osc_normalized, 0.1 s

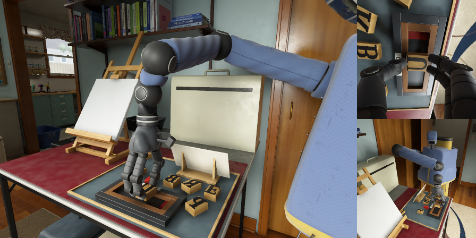R 442 423 63, -2 7 -100, -39 92 7, 46, tips 0 -33 176, 15 35 178, -15 35 178. Base. Camera -9 672 361, 76 -62 -20, -63 -78 0

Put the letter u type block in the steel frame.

[0.001, -0.005, 0.032, 0.057, 0.022, 0.000, 0.59, 0.000, 0.000, 0.000, 0.000, 0.000, 0.000, 0.000, 0.000, 0.000, 0.000, 0.000, 0.000]
